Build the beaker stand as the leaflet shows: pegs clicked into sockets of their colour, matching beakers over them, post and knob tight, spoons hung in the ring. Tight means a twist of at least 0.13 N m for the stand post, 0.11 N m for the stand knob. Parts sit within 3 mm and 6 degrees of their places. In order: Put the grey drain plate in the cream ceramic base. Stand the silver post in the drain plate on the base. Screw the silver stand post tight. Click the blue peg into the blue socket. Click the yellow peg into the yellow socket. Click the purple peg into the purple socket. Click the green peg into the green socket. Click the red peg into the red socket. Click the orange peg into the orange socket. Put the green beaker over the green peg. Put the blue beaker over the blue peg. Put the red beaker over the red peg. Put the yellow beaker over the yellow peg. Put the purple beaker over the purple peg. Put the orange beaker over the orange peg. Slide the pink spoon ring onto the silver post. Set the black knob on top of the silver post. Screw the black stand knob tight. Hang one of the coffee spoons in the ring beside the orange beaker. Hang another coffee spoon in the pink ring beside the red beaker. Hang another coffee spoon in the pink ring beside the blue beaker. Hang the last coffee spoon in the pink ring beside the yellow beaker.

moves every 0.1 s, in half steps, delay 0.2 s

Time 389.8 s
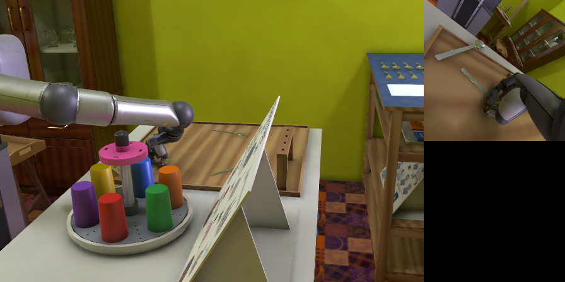C522 R453634547495600506435493575000t515529590i516544592m505537558r492534552e414570491

R500500502m500500498r500501498
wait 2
R498486500m500501499r500501499
R496468500
R496438500
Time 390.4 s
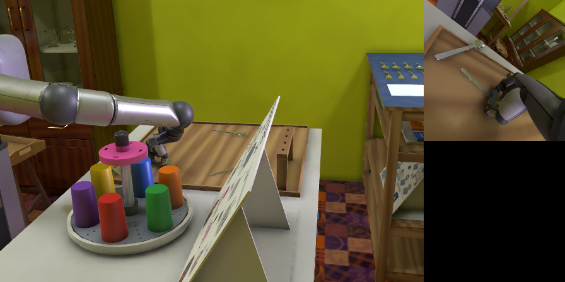C522 R453634547495600506435493575000t515529590i516544592m505537555r492535549e414570491

R496418504500504500500
R499420512500510500500
R500436520500520500500
R503466530500530500500
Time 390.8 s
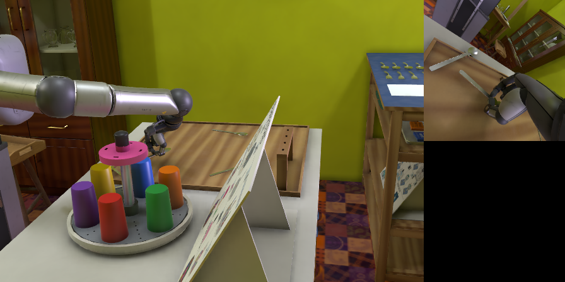C522 R453624548496600506436493576000t515529590i516544592m505538554r492536549e414566489

R504490538500538500500
R505508544500544500500
R507514546500546500500
R507516546500548500500e497504492
